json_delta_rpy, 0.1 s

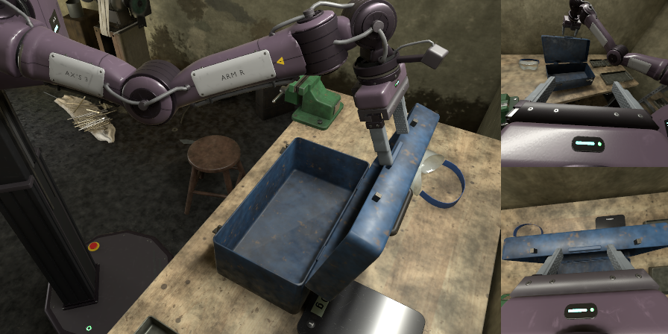R 719 -507 358, 29 -30 -91, -71 -70 0, 86. L 403 30 501, 28 -89 -35, -92 -35 16, 110. Camera 361 -947 786, 17 71 -69, 97 -24 -1

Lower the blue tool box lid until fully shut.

{"right": {"position": {"x": 1.1, "y": -1.0, "z": -3.2}, "rotation": {"roll": -0.1, "pitch": -0.1, "yaw": 0.2}}}
